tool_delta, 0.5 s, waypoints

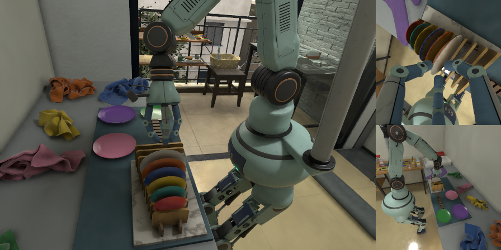R -30 360 500, 11 91 -40, -17 42 89, 24, tips 0 -20 147, 17 10 147, -17 10 146. Base. Camera 548, 5 53 85, 100 -9 0

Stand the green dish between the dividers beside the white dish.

R502521497500497491535t500482500i515509500m485509500 B500500500
